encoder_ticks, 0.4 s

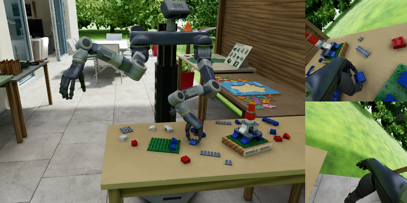R joints 11 85 56 65 -44 -90 -40, 562 -541 297, 0 0 -100, 91 -41 0, 96, tips 15 -12 123, 21 106 124, 4 106 125, -13 107 122, -28 104 102. L joints -8 56 -62 54 11 -100 104, 575 29 25, 0 1 -100, -59 -81 0, 19, tips 15 -23 124, 15 -70 125, 6 -44 74, -10 -40 66, -22 -39 59. Torso joints 518. Base. Camera 1658 -324 632, -94 12 -33, 12 99 0
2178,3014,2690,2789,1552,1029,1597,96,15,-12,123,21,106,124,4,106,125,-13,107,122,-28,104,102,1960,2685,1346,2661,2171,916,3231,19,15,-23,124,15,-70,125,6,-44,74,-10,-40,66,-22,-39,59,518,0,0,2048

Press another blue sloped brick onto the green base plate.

2178,3014,2690,2789,1552,1029,1597,96,15,-12,123,21,106,124,4,106,125,-13,107,122,-28,104,102,1959,2683,1346,2657,2170,921,3233,11,16,-30,123,16,-61,124,6,-44,72,-10,-40,64,-21,-39,58,518,0,0,2048
